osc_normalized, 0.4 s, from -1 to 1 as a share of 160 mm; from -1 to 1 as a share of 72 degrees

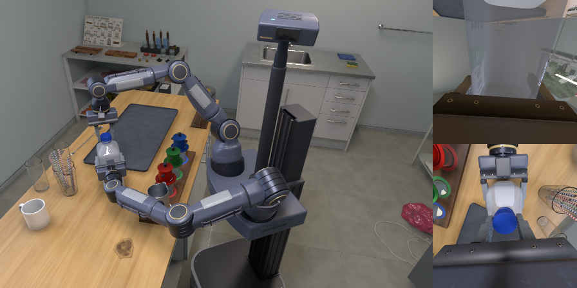R 573 -275 259, 0 0 -100, 100 3 0, 43. L 573 -279 149, -2 -100 0, 100 -2 0, 89. Base. Camera 600 871 992, -35 -75 -57, -92 38 6

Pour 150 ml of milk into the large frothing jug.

[0.001, -0.002, 0.025, -0.002, 0.001, 0.172, 0.31, 0.000, 0.000, 0.000, 0.000, 0.000, 0.000, -0.56, 0.000, 0.000, 0.000]
